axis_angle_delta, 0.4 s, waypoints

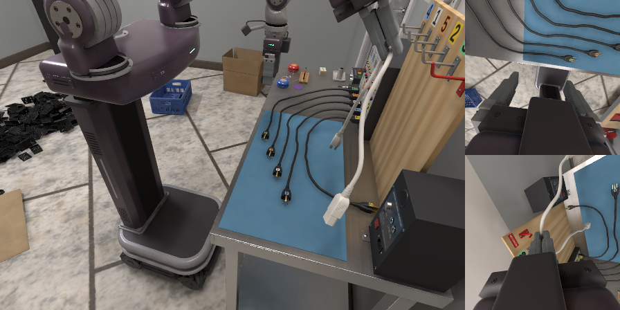R 610 -164 396, 59 -11 -80, -79 15 -60, 6. L 372 181 180, 0 0 -100, 0 -100 0, 94. Base. Camera 510 -634 531, -24 72 -65, 95 32 0

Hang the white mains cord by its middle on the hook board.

right position: 6.6 -1.5 0.2; rotation: -0.21 -0.82 -0.54 3.5; gripper: 0.0
left position: 0.0 0.0 0.0; rotation: 0.31 0.95 0.03 0.1
base: 0.0 0.0 0.0
